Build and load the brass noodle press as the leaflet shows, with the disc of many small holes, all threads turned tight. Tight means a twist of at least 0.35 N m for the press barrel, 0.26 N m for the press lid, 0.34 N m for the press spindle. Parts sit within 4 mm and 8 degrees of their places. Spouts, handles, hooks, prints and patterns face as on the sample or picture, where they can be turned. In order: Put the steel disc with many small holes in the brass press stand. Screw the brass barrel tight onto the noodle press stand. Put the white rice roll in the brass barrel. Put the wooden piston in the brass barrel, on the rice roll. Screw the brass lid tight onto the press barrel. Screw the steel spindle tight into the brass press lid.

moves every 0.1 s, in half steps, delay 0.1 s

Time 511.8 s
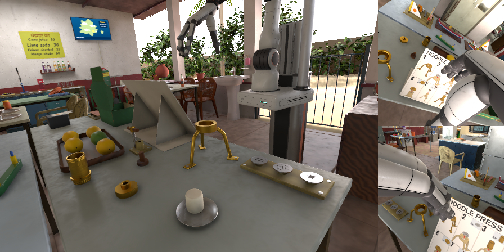C518 R513493477500600501412501453136t521485675i530648677m506649678r482650673l460647646e621419559

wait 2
Ri501500500m501500500r500485502l500497502
Ri503500500m502500500r501441491l502469509
R501500501m503500500r502417458l509424494
Ri502501500r503433425l510416454
Rr502471437l506449436
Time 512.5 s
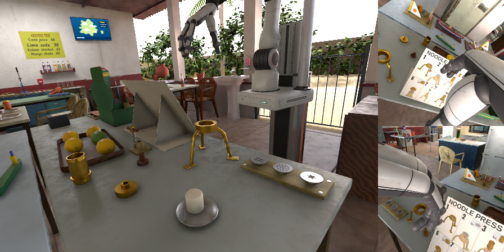C518 R513493477501600501412501453136t521485675i533648677m508649678r484571644l467584648e621419559

R499498501l501487453
Rr501500493l500501482
Rr501500497l500502494
Rr500501498l501501496 B503502500
B512506500
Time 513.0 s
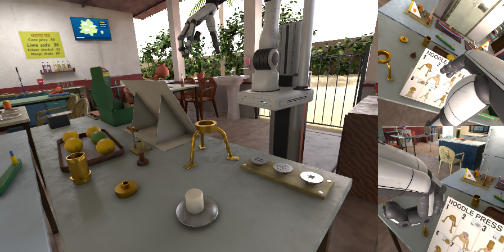C518 R513493477500600501412501453136t521484675i533648677m509649678r486557595l469555587e621419559

Rl501500498 B525511500
B537517501
B546521501
B551524500
B555526500
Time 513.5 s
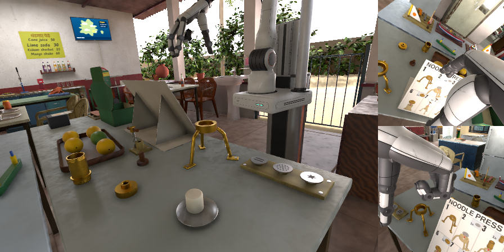C518 R501492461500600500412500453136t521484675i533648677m509649678r486557594l470555585e611419546

B555526501
B554525501
B549522500
B541519500
B531514501
